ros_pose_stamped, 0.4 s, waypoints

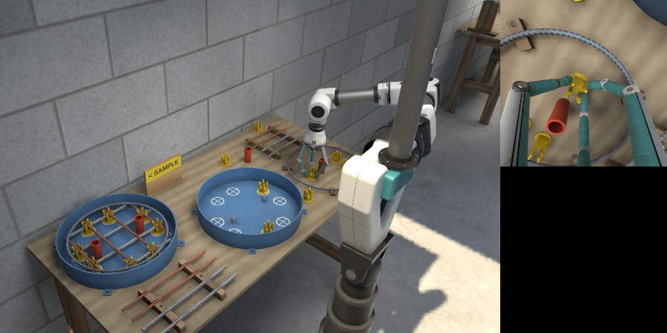R 429 -398 17, 0 0 -100, 100 -4 0, 17, tips 0 -27 201, 8 5 199, -7 5 200. Base. Camera -311 902 1073, 51 -64 -57, -76 -65 4
pose: {position: {x: 0.4292, y: -0.3982, z: 0.0173}, orientation: {x: 0.720, y: 0.694, z: 0.000, w: 0.000}}
gripper: {position: 0.0174}
thumb: {thumb_x: 0.0000, thumb_y: -0.0269, thumb_z: 0.2006}
index: {index_x: 0.0080, index_y: 0.0051, index_z: 0.1992}
middle: {middle_x: -0.0073, middle_y: 0.0052, middle_z: 0.1995}
base: {forward: 0.0000, left: 0.0000, turn_left: 0.000}

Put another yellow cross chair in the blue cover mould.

pose: {position: {x: 0.4298, y: -0.3894, z: 0.0604}, orientation: {x: 0.720, y: 0.694, z: 0.000, w: 0.000}}
gripper: {position: 0.0026}
thumb: {thumb_x: 0.0000, thumb_y: -0.0159, thumb_z: 0.1986}
index: {index_x: 0.0049, index_y: -0.0036, index_z: 0.1968}
middle: {middle_x: -0.0048, middle_y: -0.0036, middle_z: 0.1971}
